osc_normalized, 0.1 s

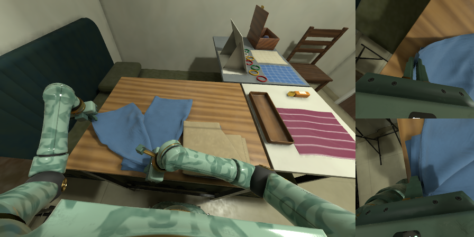R 276 146 800, -4 55 -84, 100 0 -5, 0. L 480 466 848, 24 13 -96, 41 -91 -2, 9. Base. Camera 156 7 1326, 61 6 -79, 9 -100 0

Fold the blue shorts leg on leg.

[0.000, 0.000, 0.000, 0.000, 0.000, 0.000, 1.00, 0.001, -0.010, 0.106, 0.014, -0.037, -0.032, 0.87, 0.000, 0.000, 0.000]
